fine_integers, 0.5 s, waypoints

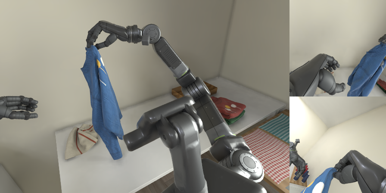R 603 -22 537, 40 74 -55, 25 49 84, 0, tips 14 36 125, 21 51 126, 3 51 128, -13 47 121, -28 49 110. L 585 222 378, -8 -88 -47, -98 15 -11, 50, tips 14 -14 125, 21 -79 126, 4 -80 126, -12 -80 122, -28 -82 109. Base. Camera -1 181 675, 70 -49 -51, -60 -80 -5
60339,-2162,53711,6192,24963,13449,0,1386,3634,12521,2116,5084,12581,253,5132,12764,-1269,4693,12115,-2797,4895,10965,58464,22212,37847,13795,-17237,9563,5028,1442,-1410,12481,2115,-7903,12572,372,-7972,12568,-1243,-7975,12160,-2759,-8166,10941,0,0,0

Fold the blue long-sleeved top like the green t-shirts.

60273,-2398,53328,4806,25922,13650,51,1989,7709,10397,1871,2880,11498,530,3650,11897,-1267,4728,12112,-2788,4892,10965,60225,19588,39477,13097,-15568,9778,5053,1450,-1386,12480,2111,-7909,12569,376,-7979,12564,-1240,-7994,12163,-2753,-8186,10938,1,4,2
